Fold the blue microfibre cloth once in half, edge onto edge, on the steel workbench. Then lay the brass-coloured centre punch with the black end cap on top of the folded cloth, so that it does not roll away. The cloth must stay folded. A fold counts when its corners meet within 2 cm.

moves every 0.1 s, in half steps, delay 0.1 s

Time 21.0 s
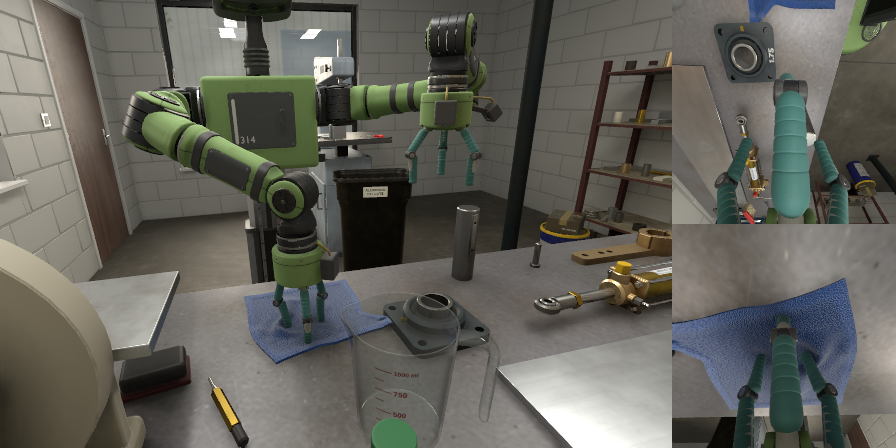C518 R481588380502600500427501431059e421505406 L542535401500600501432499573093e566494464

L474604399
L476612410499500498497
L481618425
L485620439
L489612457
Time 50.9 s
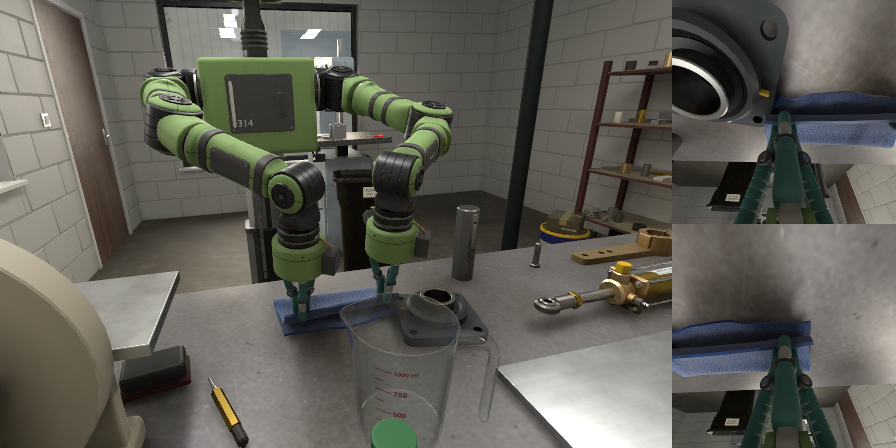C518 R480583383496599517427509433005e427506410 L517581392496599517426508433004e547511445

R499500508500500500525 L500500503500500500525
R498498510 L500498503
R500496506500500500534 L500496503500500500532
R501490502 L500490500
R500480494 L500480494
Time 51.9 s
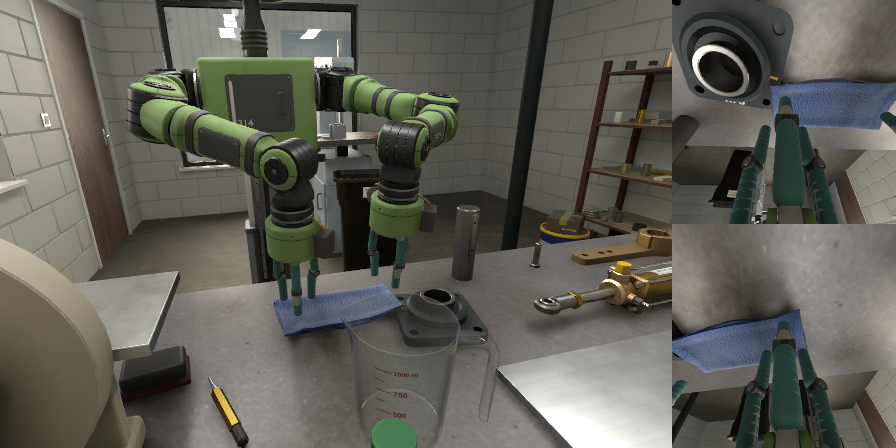C518 R478571379499599510414504449040e420498407 L520564392496599516427508433040e551504447

R470440434480562498503 L563372525e544434531
R466450426480562498500 L577382529
R464460420480562498500 L588394533
R461468417480562498500 L589410534
R460474416482562500500e492488499 L584424534e536454543
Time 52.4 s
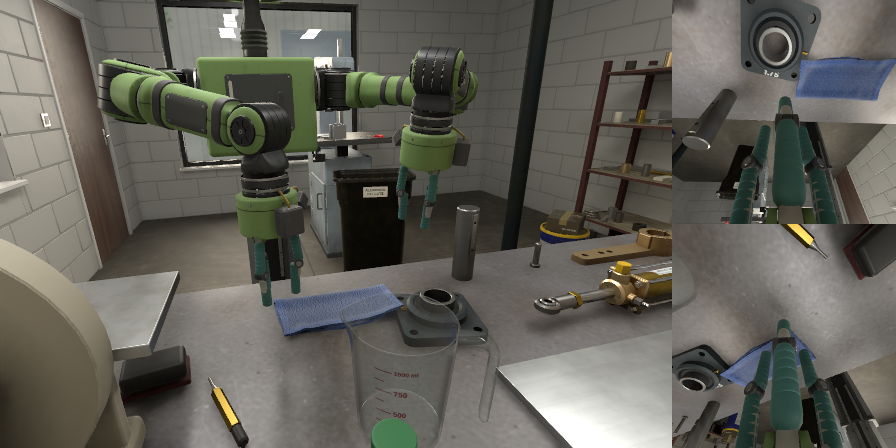C518 R472561364501600497401501489043e414491404 L535541398496599516427508433040e560493455

R457480413480562501500e503488500 L562448526e526460533
R457484413480560501500 L537470516
R459486414479558500500
R461486417480556498500
R470490437484544500500
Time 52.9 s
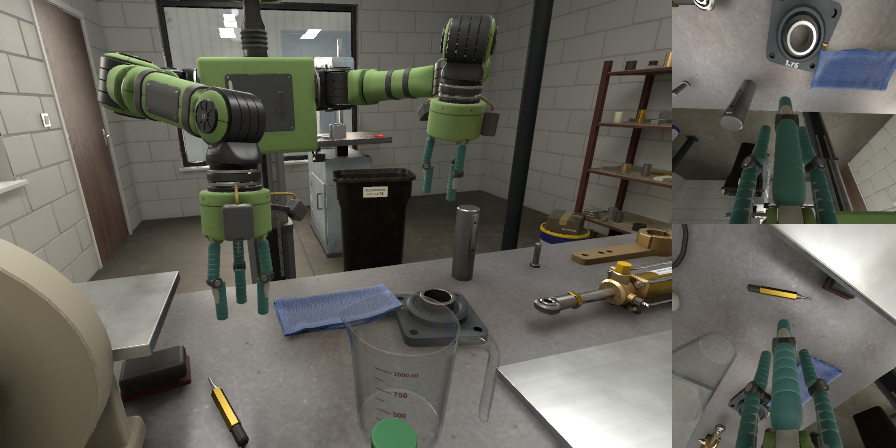C518 R463558347497599483405502530043e415490405 L543534401496599517426508433040e563488459

R480494462
R493498485496512501500
R499498496
hold
hold
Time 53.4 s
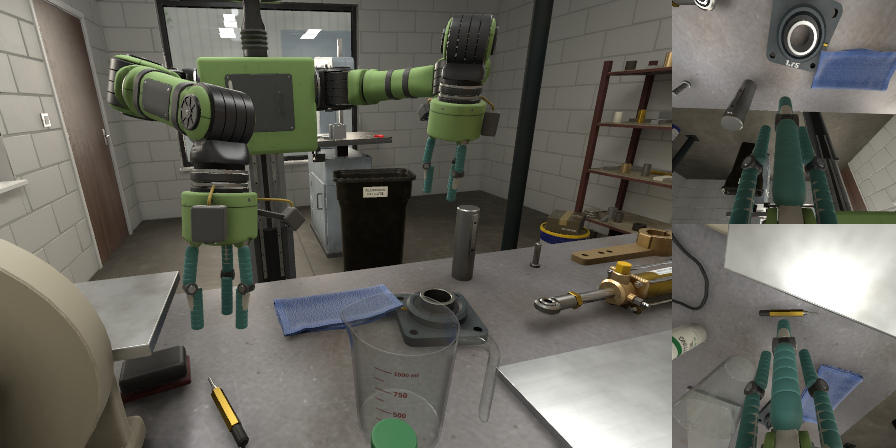C518 R461557342495598480409504542043e418491405 L543534401496599517426509433040e563488459

hold
R500502500 L500502500
R500512500e497510500 L500512500e500512500
R500530500e497528500 L500530500e500530500
R500550500e497548500 L500550500e500550500
R500564500e499562498 L502564499e500562500
R502570499e500568500 L502570499e500566500
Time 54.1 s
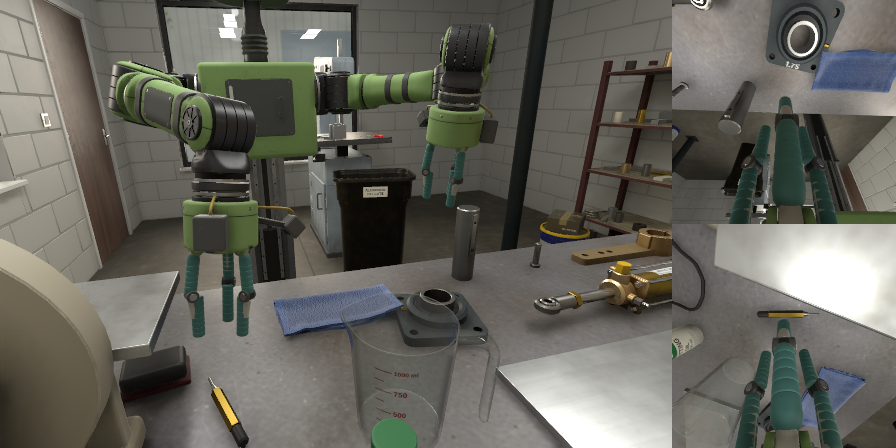C518 R461562343495598480409504541043e418497405 L543540401496599517426509433040e563494459

R500570500e500566500 L502570499e500566500
R500560500e499560498 L500558500e500562500
R500542500e497544500 L500542500e500546500
hold
hold
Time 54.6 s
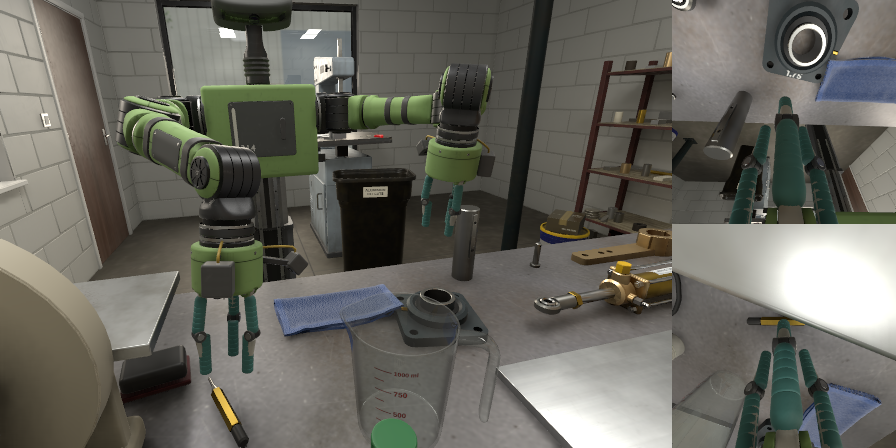C518 R461574342495598480409504541043e418508405 L543551401496599517426509433040e563505459

hold
hold
hold
hold
R498532494
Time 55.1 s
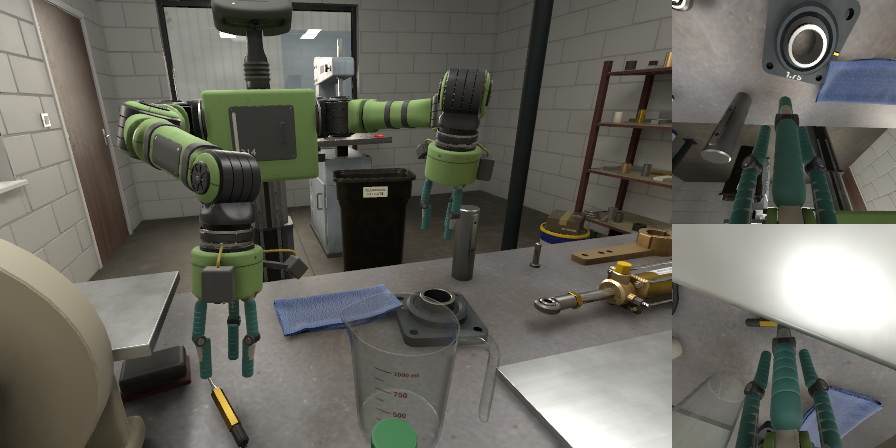C518 R461574342495598480409504541043e418508405 L543552401496599517426508433040e563505459

R497558490500498500500
R494576487
R495570488500498500489 L500500500
R495548488
R496528493
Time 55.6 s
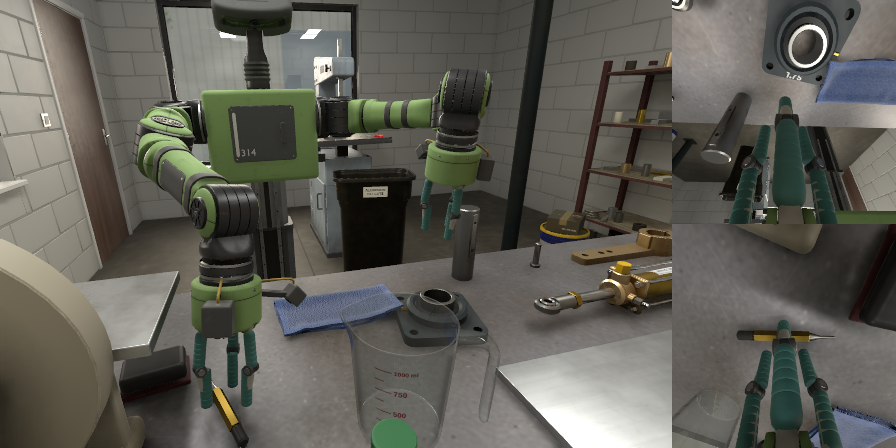C518 R460586340495598480409503541033e423516408 L543552401496599517426509433040e563505459

hold
hold
hold
R497508497500500500475
hold
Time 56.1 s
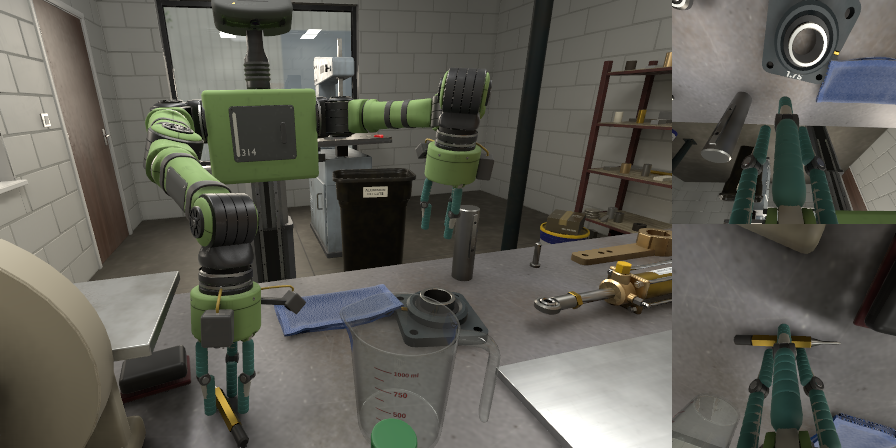C518 R460587340495598480409504541031e425517409 L543552402496599517426508433040e563505459

hold
hold
R499504496
R499494496
R499480496
R500454497
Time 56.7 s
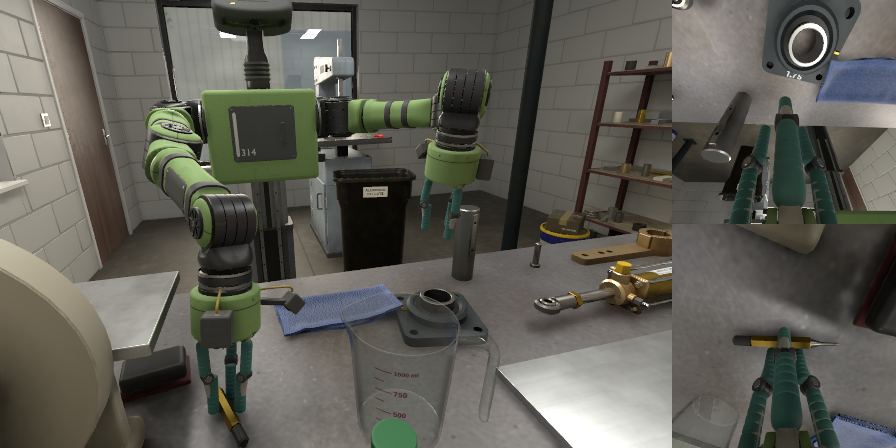C518 R460587340495598480409504540024e424517408 L543552401496599517426508433040e563505459

R500434500
R500442503
hold
hold
hold
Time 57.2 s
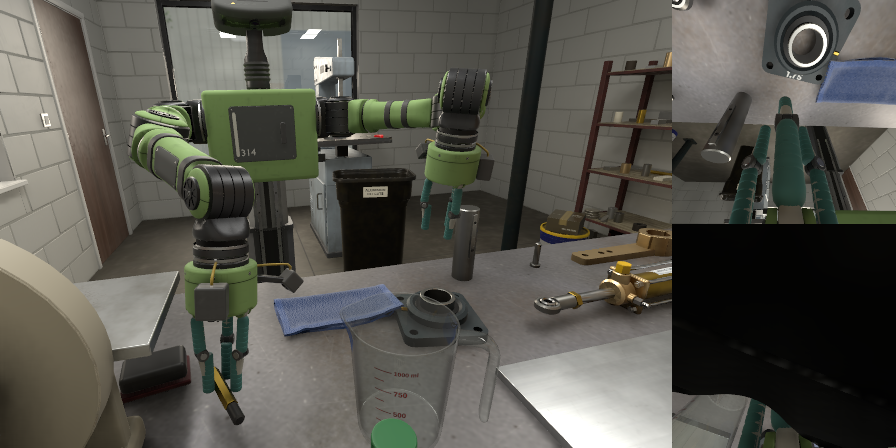C518 R460577340495598480409504540024e421511406 L543552402496599517426508433040e563505459

hold
hold
R525492526499490498500
R549486555497482497500
R571482581496472495500
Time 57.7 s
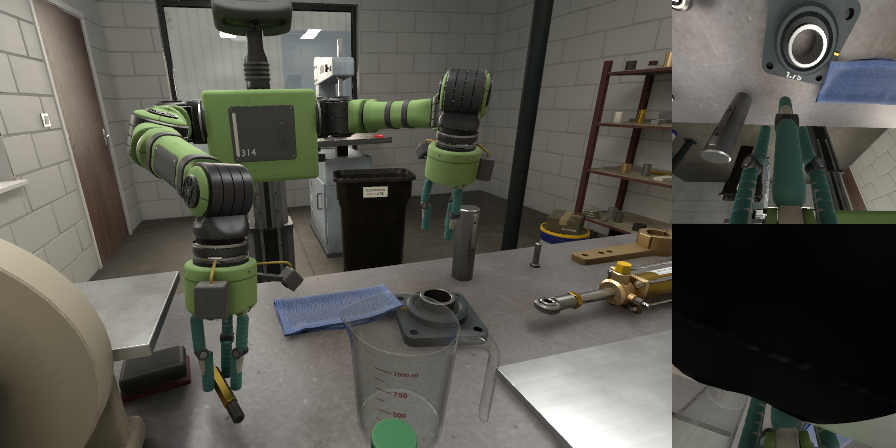C518 R461577341496598480408504539024e418509406 L543552401496599517426509433040e563505459

R579482593496470495500
R583484598498468494500
R586488598498468494500
R587492599498468494500
R586496598498468494500
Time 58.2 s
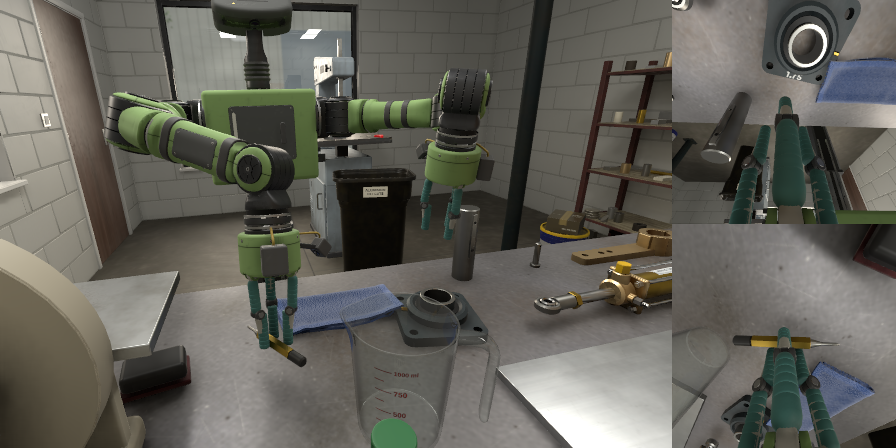C518 R477574359504597477402508518024e415503405 L543552401496599517426509433040e563505459

R586498598498468494500
R586500598496468495500
R586504598496468495500
R586510598496468495500
R583518595498468494500
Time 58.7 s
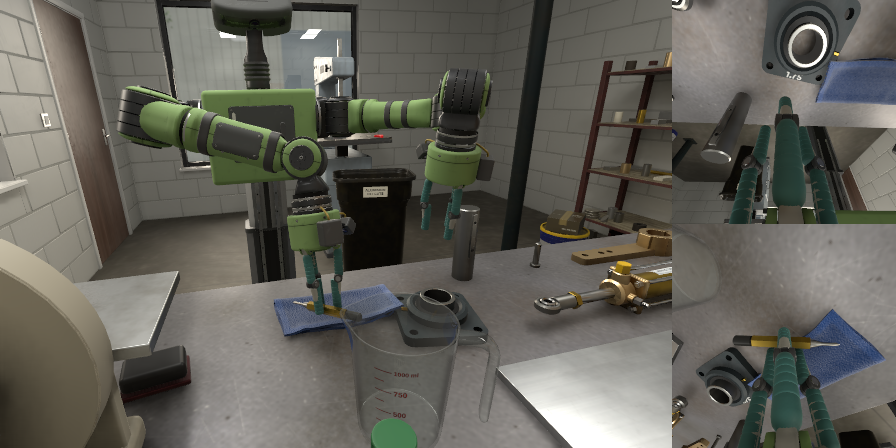C518 R494574379512596476401512496024e422502407 L543552401496599517426509433040e563505459

R578526589498470494500
R564532572498474494500
R548534556498480494500
R528526534497486497500
hold
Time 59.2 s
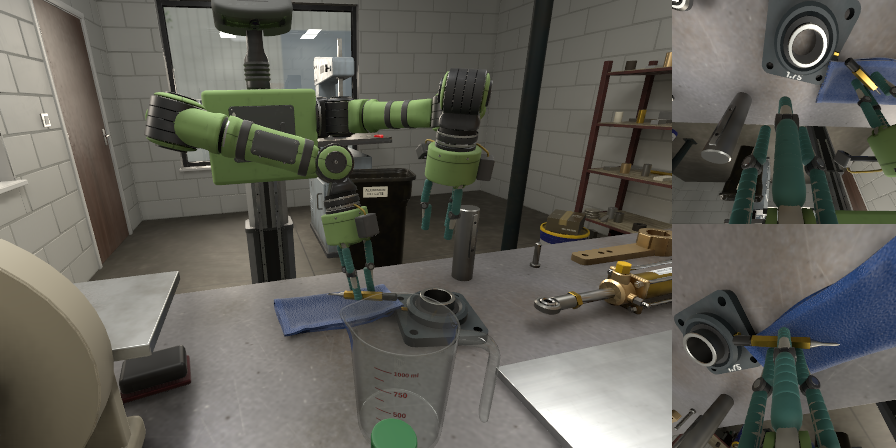C518 R508579394520595477404515478024e430506410 L543552401496599517426509433040e563505459

hold
R501500502
hold
hold
R500508503
R501516504
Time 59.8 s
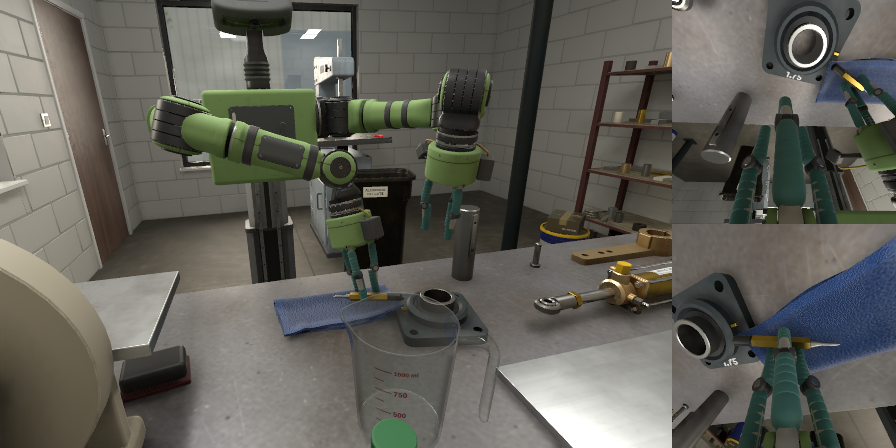C518 R509581395521595477404515476024e430506410 L543552401496599517426509433040e563505459

R501522504
R500520503
hold
hold
hold
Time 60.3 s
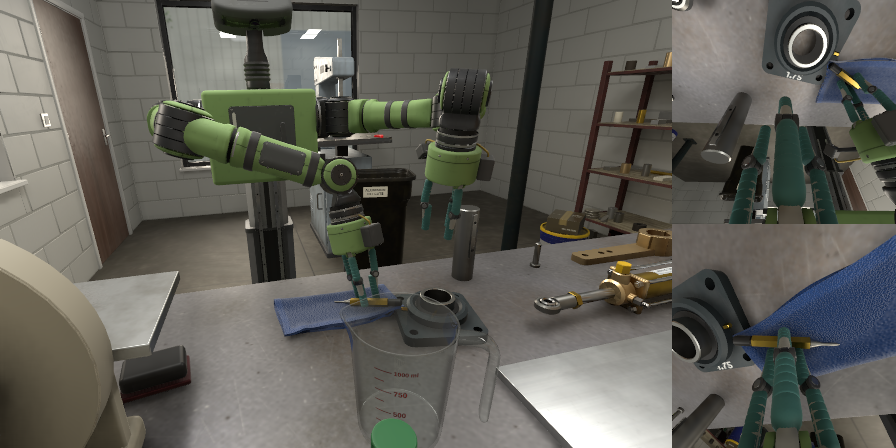C518 R509584396521595477404515476024e431508410 L543552401496599517426509433040e563505459

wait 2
R500502500501500502510
R500502500501500502508
hold
R500500500500500500500
R500494500500500500509
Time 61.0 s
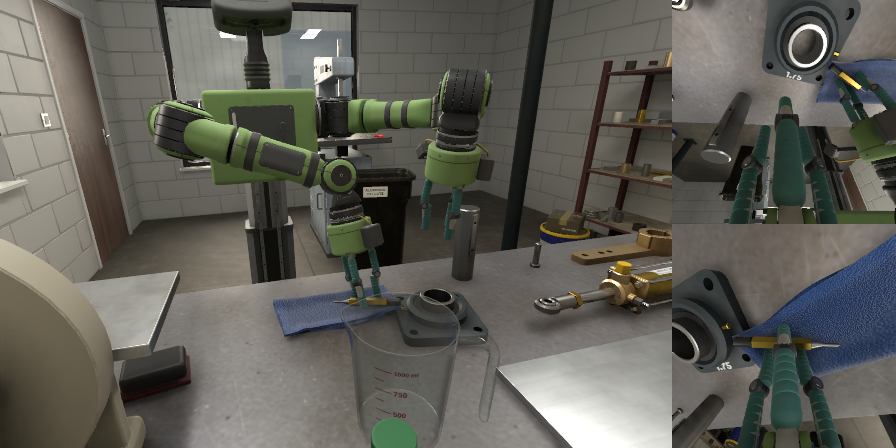C518 R509584396520595477404515476031e431508410 L543552401496599517426509433040e563505459

R498482501
R493460504500500500508
R487434506
R477412509500500500505
R464400510
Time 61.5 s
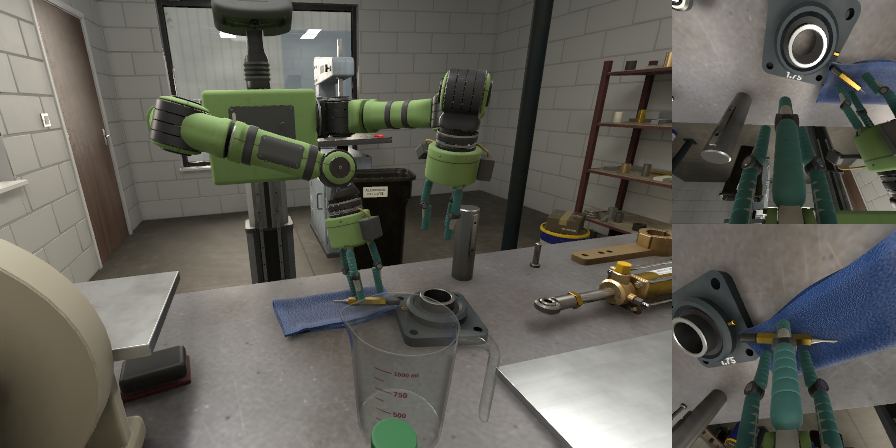C518 R508578397520595477404515476046e428503409 L543552401496599517426509433040e563505459

R448400516500500500504
R432406519e429428487
R424418522500500500503
R422432522
R437454519
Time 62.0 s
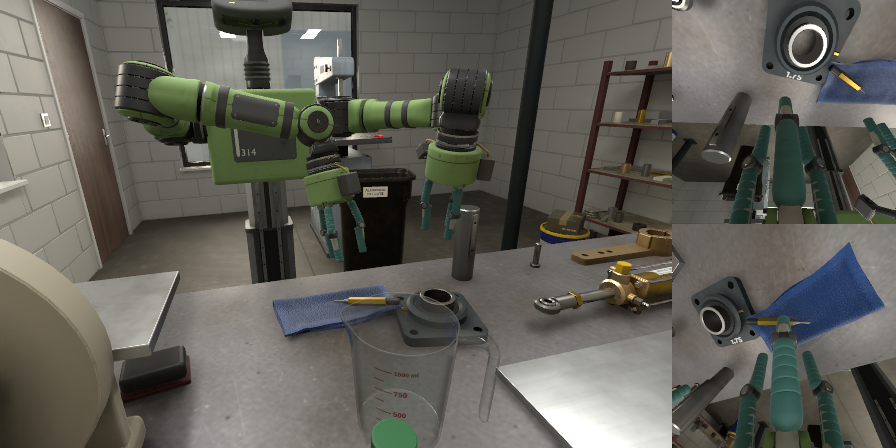C518 R496559400521595477404515475055e415489407 L543552401496599517426508433040e563505459

R459474511
hold
hold
hold
hold
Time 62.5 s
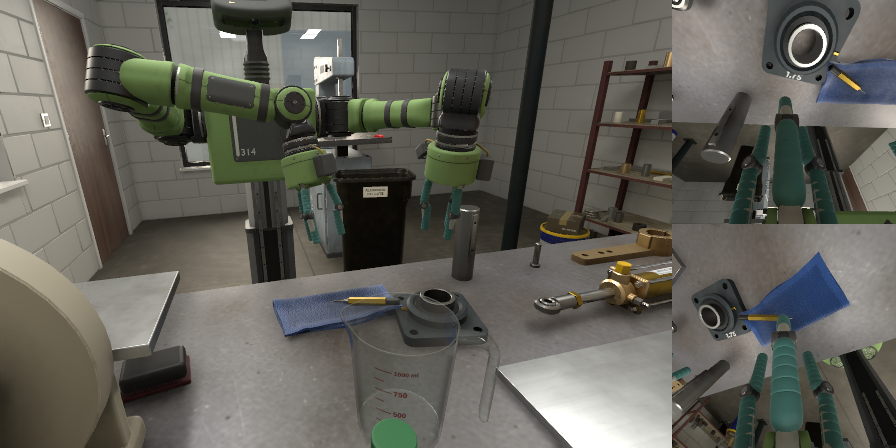C518 R490554402521595477404515476055e410487406 L543552401496599517426509433040e563505459

hold
hold
hold
hold
hold
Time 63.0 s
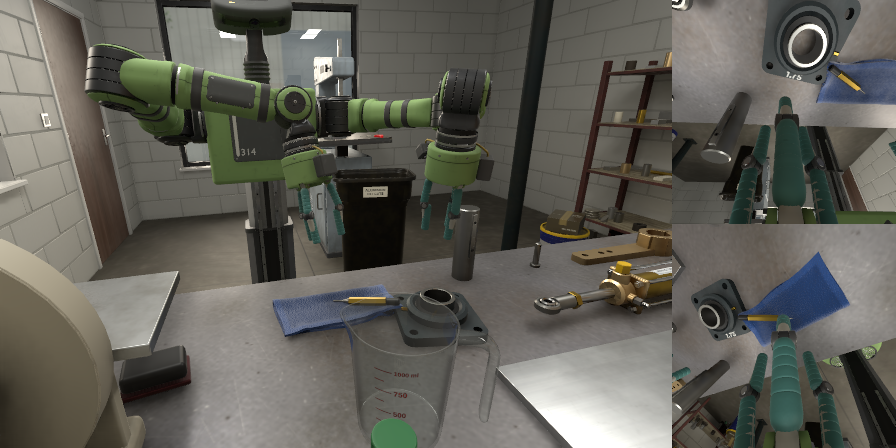C518 R490554402521595477404515476055e410487406 L543552401496599517426509433040e563505459

hold
hold
hold
hold
hold
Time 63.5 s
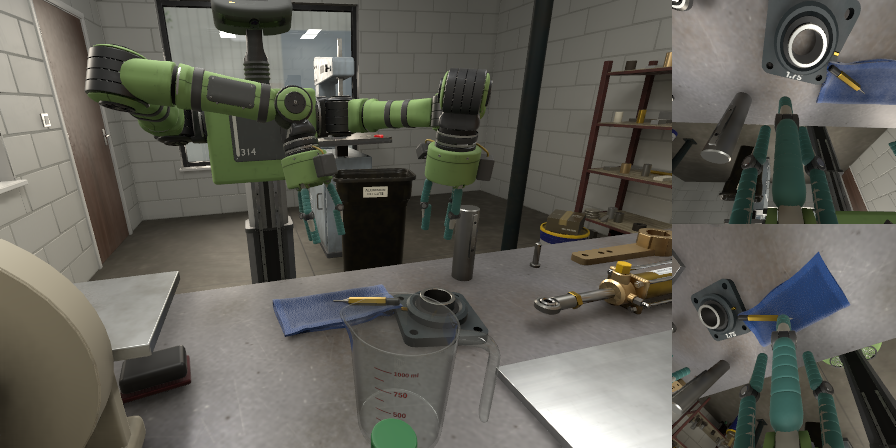C518 R490554402521595477404515476055e410487406 L543552401496599517426509433040e563505459

hold
hold
hold
hold
hold
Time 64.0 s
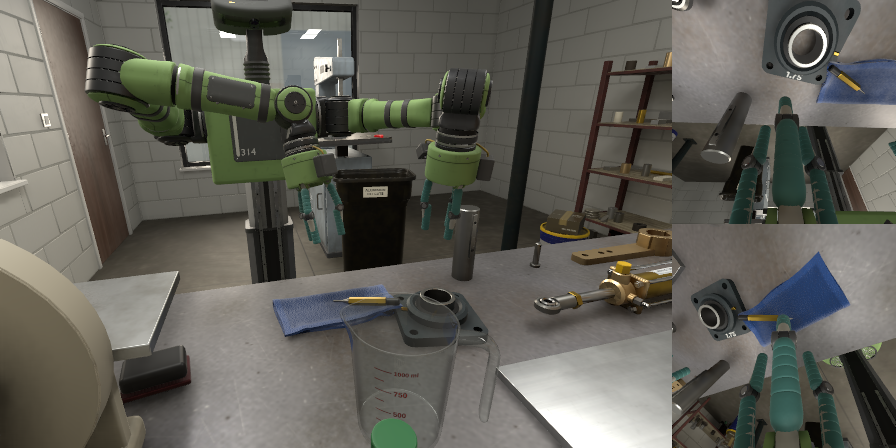C518 R490554402521595477404515476055e410487406 L543552401496599517426509433040e563505459

hold
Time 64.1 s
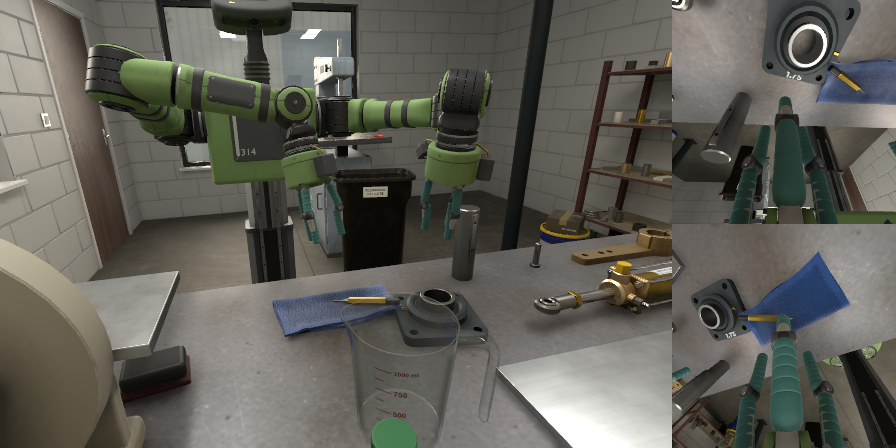C518 R490554402521595477404515476055e410487406 L543552401496599517426509433040e563505459

hold
hold
hold
hold
hold
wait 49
done
